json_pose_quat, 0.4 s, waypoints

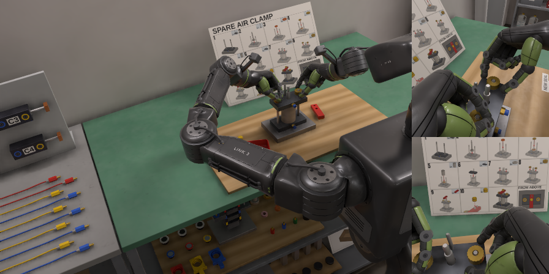R 523 -41 152, 24 56 -79, 93 -38 1, 21, tips 15 22 124, 15 72 125, 6 43 74, -10 40 66, -22 39 59. L 518 39 152, -48 -40 -78, -64 77 0, 0, tips 20 -37 122, 22 -45 119, 7 -44 64, -10 -42 57, -22 -41 52. Base. Camera -442 588 910, 75 -22 -63, -38 -92 -12
{"right": {"position": [0.523, -0.041, 0.152], "rotation": [0.175, -0.784, -0.529, -0.273], "gripper": 0.021, "thumb": [0.015, 0.022, 0.124], "index": [0.015, 0.072, 0.125], "middle": [0.006, 0.043, 0.074], "ring": [-0.010, 0.040, 0.066], "little": [-0.022, 0.039, 0.059]}, "left": {"position": [0.518, 0.039, 0.152], "rotation": [0.311, 0.324, -0.886, 0.112], "gripper": 0.000, "thumb": [0.020, -0.037, 0.122], "index": [0.022, -0.045, 0.119], "middle": [0.007, -0.044, 0.064], "ring": [-0.010, -0.042, 0.057], "little": [-0.022, -0.041, 0.052]}, "base": [0.000, 0.000, 0.000]}

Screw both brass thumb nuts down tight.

{"right": {"position": [0.525, -0.041, 0.151], "index": [0.016, 0.072, 0.125], "middle": [0.006, 0.044, 0.074]}, "left": {"position": [0.527, 0.045, 0.150], "rotation": [0.304, 0.333, -0.886, 0.111], "gripper": 0.030, "thumb": [0.014, -0.018, 0.124], "index": [0.014, -0.082, 0.125], "middle": [0.007, -0.043, 0.074], "ring": [-0.010, -0.041, 0.064], "little": [-0.021, -0.040, 0.057]}}
